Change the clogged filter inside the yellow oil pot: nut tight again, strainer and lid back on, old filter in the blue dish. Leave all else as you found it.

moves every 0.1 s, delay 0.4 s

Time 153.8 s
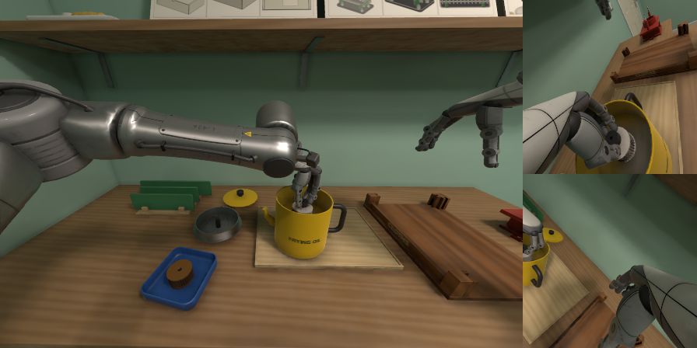C524 R611531350500600500475500597104t509490633i525612635m507613635r489613631e650545277 L531566355499600501420499440020t515470634i526434635m506433635r489455562e428511309 E486524

L500499498499555500500t500489497i499505499m500505498e555517508
L500499498499546500500t500495498i499502499m500502499r500501500
L500499497499534501500t500501500i500500499m500500499
L500499497499520501500i500499500m500499500
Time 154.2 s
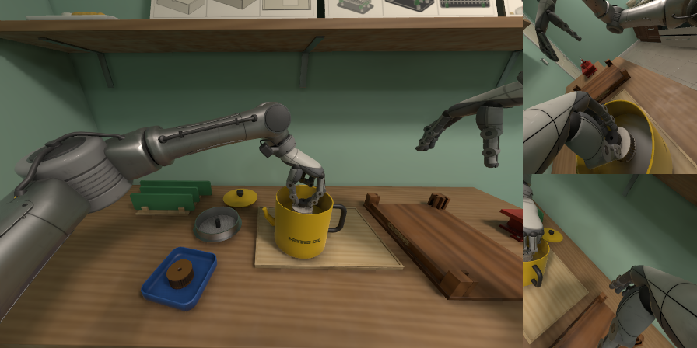C524 R611531350500600500475500597104t509490633i525612635m507613635r489613631e650545277 L531566355500600502403499526020t515470634i526434635m506433635r489453560e435533318 E486524

Lt500501500m500499500
L499499498i500499500m500498500
Lt500501499i500498500m500497500
L499499498500491500500t500503499i500496500m500496500e493497501
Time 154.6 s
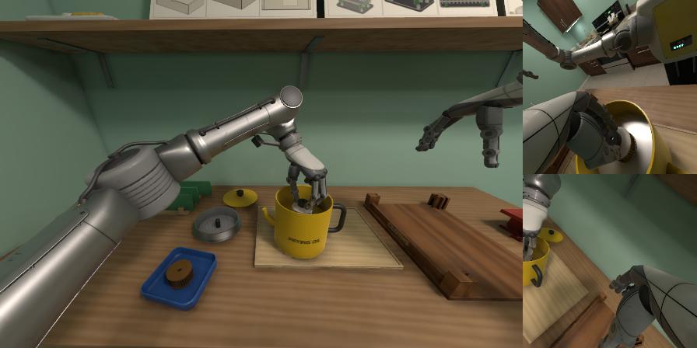C524 R611531350500600500475500597104t509490633i525612635m507613635r489613631e649545277 L531566354501600501429500571023t515472634i526433635m506433634r489454560e452534319 E486524

L500499498500479500500
L499499499500465500500t500502500i500497500m500498500r500500501
L498499499500452500500t500500501i500497501m500497501r500502505e451485495
L498499499501446499500t500499501r500503507
